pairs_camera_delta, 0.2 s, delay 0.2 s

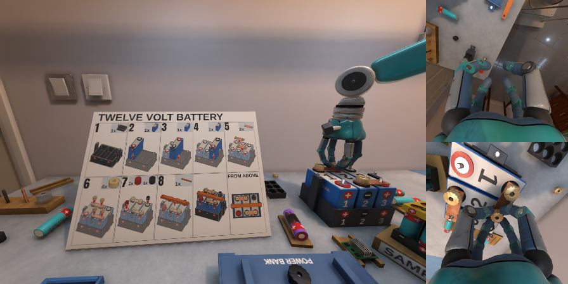R 347 62 401, 0 97 24, 29 -23 93, 17, tips 0 -16 122, 15 0 123, 0 15 123, -15 0 123. L -375 -18 56, 0 97 25, 95 8 -30, 31, tips 0 23 123, 23 0 123, 0 -22 123, -23 0 123. Base. Head -20 14. Camera 281, 0 -97 -25

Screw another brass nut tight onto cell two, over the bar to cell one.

R: position x=+0 y=-1 z=+0 rotation rx=-0.1 ry=+50.0 rz=+12.7 grip=-15 thumb thumb_x=+0 thumb_y=+7 thumb_z=-3 index index_x=-13 index_y=+0 index_z=-6 middle middle_x=+0 middle_y=-13 middle_z=-6 ring ring_x=+13 ring_y=+0 ring_z=-6 | L: position x=+0 y=+0 z=+0 grip=+1 thumb thumb_x=+0 thumb_y=+0 thumb_z=+0 index index_x=+0 index_y=+0 index_z=+0 middle middle_x=+0 middle_y=+0 middle_z=+0 ring ring_x=+1 ring_y=+0 ring_z=+0 | base forward=+0 left=+0 turn_left=+0.0
